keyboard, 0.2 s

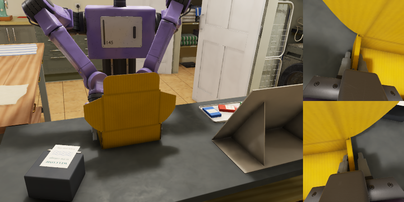R -170 493 751, 14 77 -62, -94 -9 -32, 24. L 32 493 824, 20 78 -59, -94 -1 -33, 18. Base. Camera 521, 1 42 91, 100 -3 0

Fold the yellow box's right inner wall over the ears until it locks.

R> d2 r18 w3 i1 l3 L> r10 s2 z8 B 0 0 0.1
